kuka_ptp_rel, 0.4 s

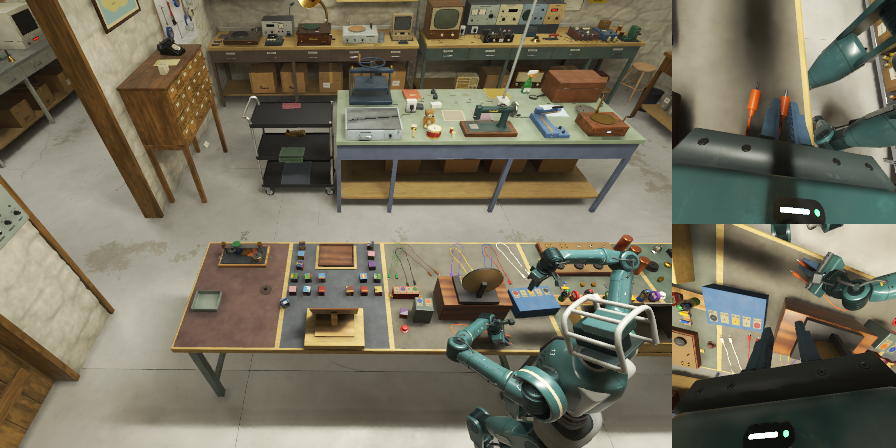R joints 136 43 -107 110 -55 94 -117, 370 -170 1157, 0 -1 -100, 0 100 -1, 31. L joints 72 15 -104 90 -68 53 -73, 310 -85 816, -45 -46 -76, -72 70 0, 12. Torso joints 393. Base. Camera -18 1046 2500, 62 -34 -71, -49 -87 -2

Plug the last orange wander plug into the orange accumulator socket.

R: PTP_REL {A1 -2.22, A2 -1.08, A3 0.93, A4 11.83, A5 2.62, A6 -3.24, A7 2.03}
L: PTP_REL {A1 9.01, A2 6.93, A3 -2.04, A4 7.85, A5 0.14, A6 -0.60, A7 12.27}
L: GRIP(0.0)
